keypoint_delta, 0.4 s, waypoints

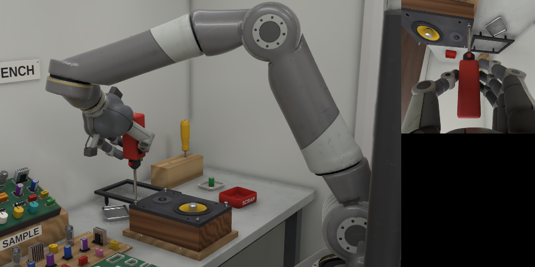R -158 305 1199, 34 65 68, -88 -3 47, 35, tips 0 -28 174, 30 29 178, 0 30 178, -30 29 178. Base. Camera 1341, 0 23 97, 100 -1 0

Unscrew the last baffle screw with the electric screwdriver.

R516480529469499520491500498t500536483i500478493m500476493r500477493 B500500500
